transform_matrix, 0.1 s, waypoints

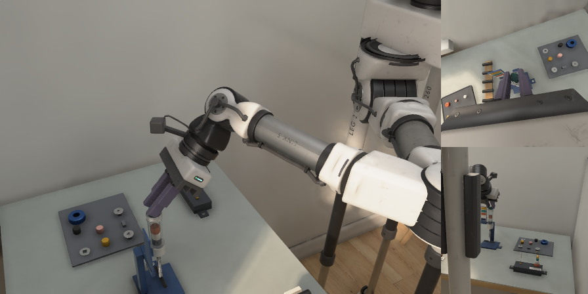R 728 -50 221, 66 -6 -75, -10 -99 0, 17. Base. Camera 892 515 724, -39 -74 -55, -88 47 0
matrix: 0.747 -0.101 0.657 0.728 -0.078 -0.995 -0.064 -0.050 0.661 -0.004 -0.751 0.221; gripper: 0.017
base: 0.000 0.000 0.000

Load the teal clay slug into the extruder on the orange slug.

matrix: 0.747 -0.101 0.657 0.728 -0.078 -0.995 -0.064 -0.050 0.660 -0.003 -0.751 0.221; gripper: 0.030
